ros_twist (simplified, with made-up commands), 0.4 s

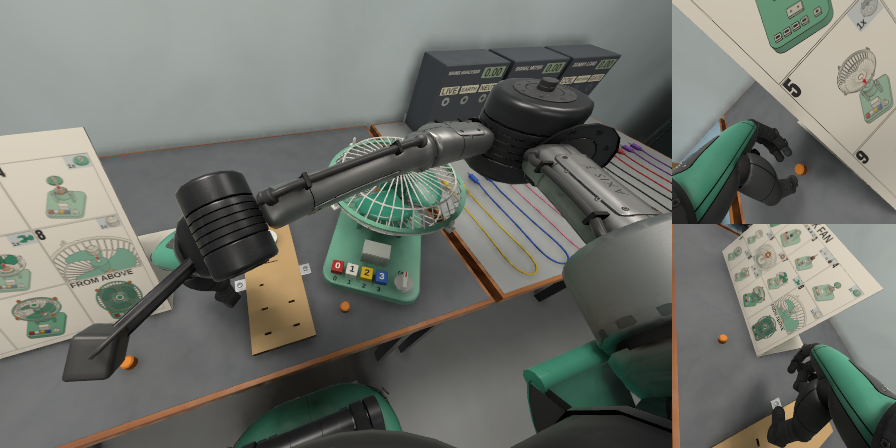R 347 93 107, 0 0 -100, 72 70 0, 32, tips 15 15 108, 15 80 109, 6 44 74, -10 41 66, -21 39 60. L 469 668 51, 0 0 -100, -98 22 0, 26, tips 15 -26 124, 23 -67 125, 6 -67 125, -10 -40 67, -21 -39 60. Base. Camera 154 -24 445, 59 -23 -77, -30 -95 5

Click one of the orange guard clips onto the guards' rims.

right_twist: {linear: {x: -0.002, y: 0.002, z: -0.008}, angular: {x: 0.00, y: 0.00, z: -0.01}}
right_gripper: {position: 0.032}
right_thumb: {thumb_x: 0.000, thumb_y: 0.000, thumb_z: 0.000}
right_index: {index_x: 0.000, index_y: 0.000, index_z: 0.000}
right_middle: {middle_x: 0.000, middle_y: 0.000, middle_z: 0.000}
right_ring: {ring_x: 0.000, ring_y: 0.000, ring_z: 0.000}
right_little: {little_x: 0.000, little_y: 0.000, little_z: 0.000}
left_twist: {linear: {x: 0.002, y: 0.000, z: -0.004}, angular: {x: 0.00, y: 0.00, z: 0.00}}
left_gripper: {position: 0.026}
left_thumb: {thumb_x: 0.000, thumb_y: 0.000, thumb_z: 0.000}
left_index: {index_x: 0.000, index_y: 0.000, index_z: 0.000}
left_middle: {middle_x: 0.000, middle_y: 0.000, middle_z: 0.000}
left_ring: {ring_x: 0.000, ring_y: 0.000, ring_z: 0.000}
left_little: {little_x: 0.000, little_y: 0.000, little_z: 0.000}
cmd_vel: {linear: {x: 0.000, y: 0.000}, angular: {z: 0.000}}
